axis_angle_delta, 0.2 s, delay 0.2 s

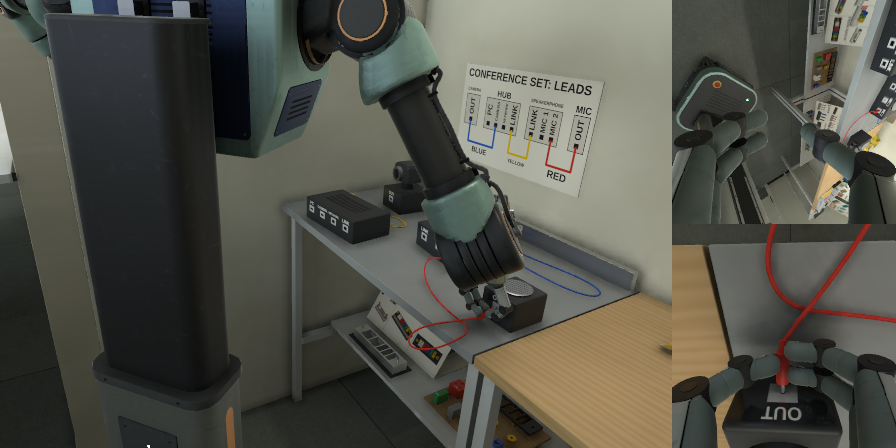R 361 -429 31, 5 -11 -99, 61 79 -5, 4, tips 0 -12 131, 12 8 131, -12 9 132. L 373 346 178, 13 -57 -81, 59 -62 52, 30, tips 0 24 146, 12 -23 147, -12 -23 147. Base. Camera -600 -439 608, 87 32 -39, 36 -93 3

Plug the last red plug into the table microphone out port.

right position: 0.4 0.3 0.1; rotation: 0.78 -0.63 0.00 27.2; gripper: 0.0; thumb: 0.0 1.6 -1.2; index: 0.0 -1.3 -0.9; middle: 0.0 -1.2 -0.7
left position: 0.1 0.0 0.0; rotation: 0.25 0.96 0.11 0.1; gripper: 3.0; thumb: 0.0 0.0 0.0; index: 0.0 0.0 0.0; middle: 0.0 0.0 0.0
base: 0.0 0.0 0.0
